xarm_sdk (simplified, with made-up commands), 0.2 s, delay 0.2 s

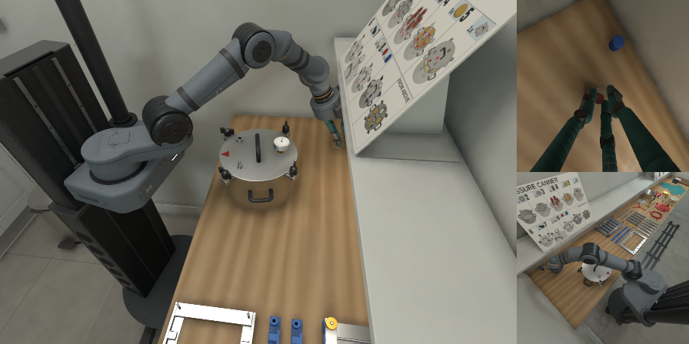R 612 476 34, 41 15 -90, 85 29 43, 25. Base. Camera 626 -389 712, -26 65 -72, 94 34 -4
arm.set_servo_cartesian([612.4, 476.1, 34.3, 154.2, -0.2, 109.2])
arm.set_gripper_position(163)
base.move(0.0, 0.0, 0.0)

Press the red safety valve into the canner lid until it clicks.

arm.set_servo_cartesian([601.5, 470.5, 79.6, 154.1, -0.2, 111.7])
arm.set_gripper_position(113)
